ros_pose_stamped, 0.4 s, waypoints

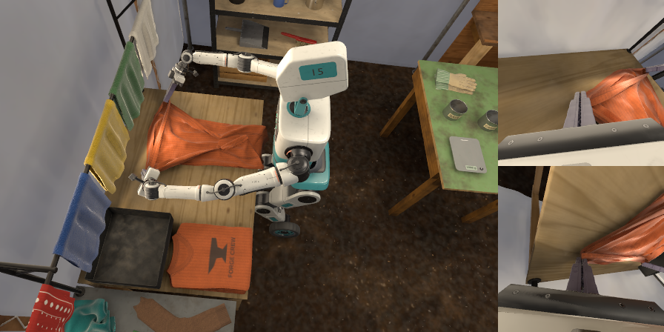R 730 -237 841, 43 54 -72, -37 83 41, 2. L 747 208 839, 43 -61 -67, -35 -79 50, 3. Base. Camera 264 866 2304, -1 -46 -89, -99 -9 6
right_pose: {position: {x: 0.7303, y: -0.2368, z: 0.8407}, orientation: {x: -0.127, y: 0.919, z: 0.258, w: 0.271}}
right_gripper: {position: 0.0021}
left_pose: {position: {x: 0.7466, y: 0.2080, z: 0.8389}, orientation: {x: 0.907, y: -0.103, z: 0.270, w: 0.306}}
left_gripper: {position: 0.0025}
base: {forward: 0.0000, left: 0.0000, turn_left: 0.000}

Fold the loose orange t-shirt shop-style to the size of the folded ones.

right_pose: {position: {x: 0.7309, y: -0.2390, z: 0.8401}, orientation: {x: -0.127, y: 0.918, z: 0.258, w: 0.271}}
right_gripper: {position: 0.0000}
left_pose: {position: {x: 0.7458, y: 0.2110, z: 0.8372}, orientation: {x: 0.907, y: -0.103, z: 0.270, w: 0.306}}
left_gripper: {position: 0.0000}
